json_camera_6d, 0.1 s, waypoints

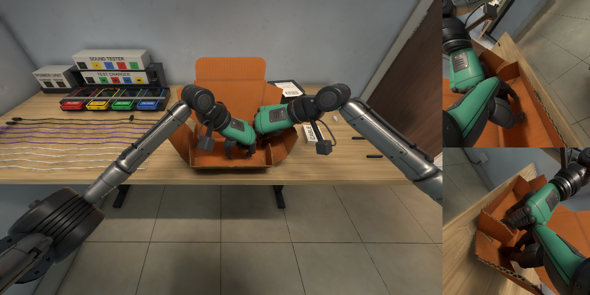R 126 -33 536, 1 30 96, -100 -2 2, 0, tips 14 42 124, 16 54 125, 7 45 63, -10 43 56, -22 42 51. L 52 25 509, -2 60 80, -100 2 -3, 16, tips 15 -25 124, 15 -68 125, 6 -44 74, -10 -40 66, -21 -39 60. Base. Head 0 31. Camera 1196, 0 -71 -71
{"right": {"position": [0.126, -0.033, 0.536], "rotation": [-0.022, 0.955, -0.295, -1.000, -0.017, 0.018], "gripper": 0.000, "thumb": [0.014, 0.042, 0.124], "index": [0.016, 0.054, 0.125], "middle": [0.007, 0.045, 0.063], "ring": [-0.010, 0.043, 0.056], "little": [-0.022, 0.042, 0.051]}, "left": {"position": [0.052, 0.025, 0.509], "rotation": [0.034, 0.800, -0.599, -0.999, 0.018, -0.033], "gripper": 0.016, "thumb": [0.015, -0.025, 0.124], "index": [0.015, -0.068, 0.125], "middle": [0.006, -0.044, 0.074], "ring": [-0.010, -0.040, 0.066], "little": [-0.021, -0.039, 0.060]}, "base": [0.000, 0.000, 0.000], "head": [0.002, 0.542]}

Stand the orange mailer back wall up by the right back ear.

{"right": {"position": [0.125, -0.031, 0.537], "rotation": [-0.018, 0.953, -0.302, -1.000, -0.012, 0.020], "gripper": 0.000, "thumb": [0.019, 0.062, 0.116], "index": [0.020, 0.034, 0.116], "middle": [0.007, 0.044, 0.064], "ring": [-0.010, 0.043, 0.056], "little": [-0.021, 0.042, 0.051]}, "left": {"position": [0.051, 0.031, 0.517], "rotation": [0.041, 0.796, -0.603, -0.999, 0.012, -0.052], "gripper": 0.020, "thumb": [0.015, -0.024, 0.125], "index": [0.014, -0.076, 0.126], "middle": [0.006, -0.044, 0.074], "ring": [-0.010, -0.041, 0.066], "little": [-0.021, -0.039, 0.060]}, "base": [0.000, 0.001, 0.000], "head": [0.005, 0.548]}
